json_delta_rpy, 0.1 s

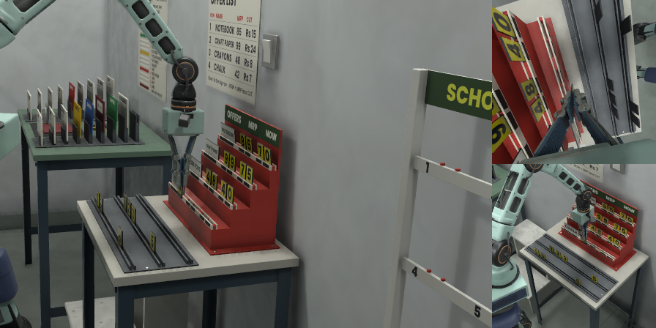R 506 144 117, -1 -1 -100, -96 -30 1, 3. Base. Camera 509 -1495 572, 10 97 -24, 99 -9 5

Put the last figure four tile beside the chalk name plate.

{"arm": {"position": {"x": 6.1, "y": 3.0, "z": -1.8}, "grip": 0.00}}
